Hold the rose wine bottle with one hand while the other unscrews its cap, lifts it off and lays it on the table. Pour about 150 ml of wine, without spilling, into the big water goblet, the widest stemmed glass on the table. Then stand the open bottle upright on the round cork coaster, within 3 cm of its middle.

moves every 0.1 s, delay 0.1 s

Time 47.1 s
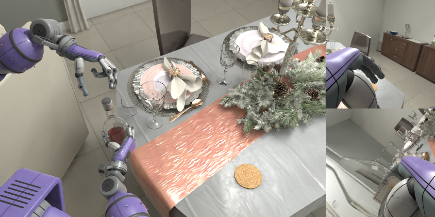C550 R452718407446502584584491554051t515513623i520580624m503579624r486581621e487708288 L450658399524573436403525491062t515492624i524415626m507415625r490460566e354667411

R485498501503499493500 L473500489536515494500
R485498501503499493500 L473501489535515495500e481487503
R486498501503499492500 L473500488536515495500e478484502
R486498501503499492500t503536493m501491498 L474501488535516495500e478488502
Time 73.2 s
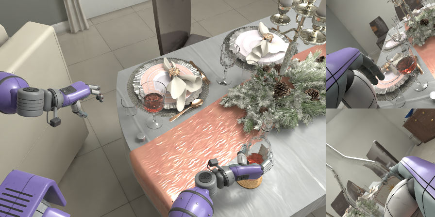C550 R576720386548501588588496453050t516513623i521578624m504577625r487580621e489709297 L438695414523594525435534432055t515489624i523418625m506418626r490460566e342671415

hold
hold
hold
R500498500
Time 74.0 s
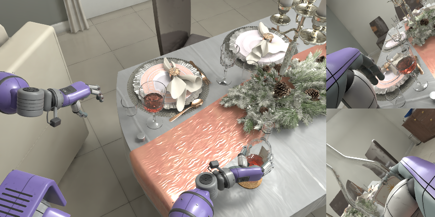C550 R576721386548502588588496453050t516513623i521578624m504577625r487580621e489710298 L438695414523594525435534432055t515489624i523418625m506418626r490460566e342671415

hold
hold
hold
hold
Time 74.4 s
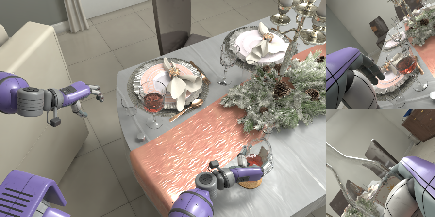C550 R576721386547502588588497453050t516513623i521578624m504577625r487580621e489710298 L438695414523594525435534432055t515489624i523418625m506418626r490460566e342671415

hold
hold
hold
hold
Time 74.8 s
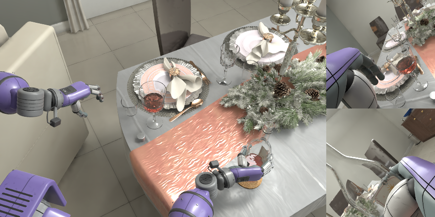C550 R576721386547502588588497453050t516513623i521578624m504577625r487580621e489710298 L438695414523594525435534432055t515489624i523418625m506418626r490460566e342671415

hold
hold
hold
Rt507544488
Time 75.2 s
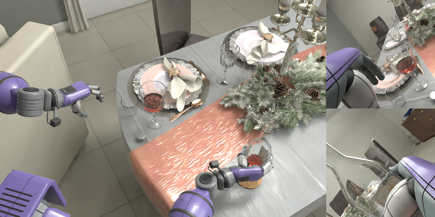C550 R576721386548502588588497453050t516513623i521578624m504577625r487580621e489710298 L438695414523594525435534432055t515489624i523418625m506418626r490460566e342671415

hold
hold
hold
hold
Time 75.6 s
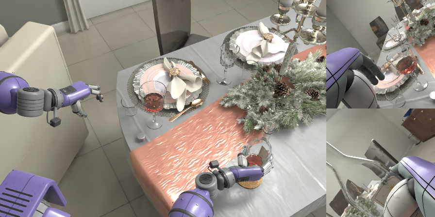C550 R576721386548502588588497453050t518513623i521579624m504577625r487579621e489710298 L438695414523594525435534432055t515489624i523418625m506418626r490460566e342671415

hold
hold
hold
hold
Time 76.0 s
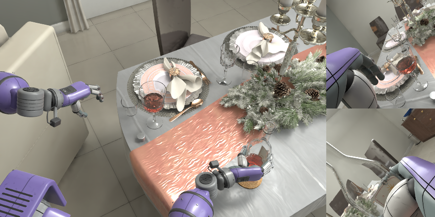C550 R576721386548502588588497453050t518513623i521579624m504577625r487579621e489710298 L438695414523594525435534432055t515489624i523418625m506418626r490460566e342671415

hold
hold
Rt504544488i499473494m501486496r500494499
hold
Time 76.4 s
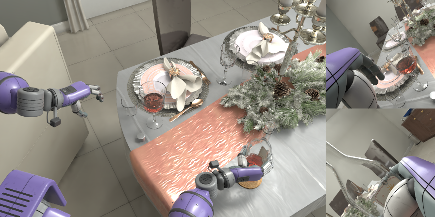C550 R576721386548502588588497453050t518513623i521579624m504577625r487579621e489710298 L438695414523594525435534432055t515489624i523418625m506418626r490460566e342671415

R500500500
R500502500
R500503500
R500503500
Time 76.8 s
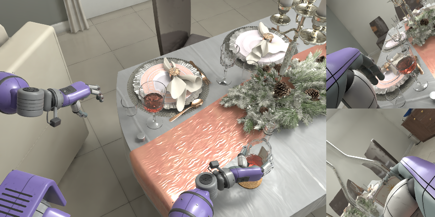C550 R576722386548502588588497453050t517513623i519579624m504577625r487579621e489710298 L438695414523594525435534432055t515489624i523418625m506418626r490460566e342671415

R500503499
R500503499
R500503499
R499504500
